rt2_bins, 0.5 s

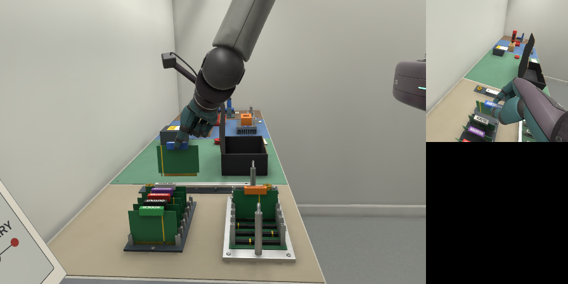R 617 -23 192, 50 4 -87, 8 -100 1, 0, tips 15 36 124, 16 58 125, 7 44 64, -10 41 57, -22 40 52. Base. Camera 410 644 385, 18 -95 -27, -98 -17 -3

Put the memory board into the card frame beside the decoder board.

0 40 157 129 126 128 126 255 128 128 128 128 128 128 128 129 128 128 129 127 128 129 127 128 128 128
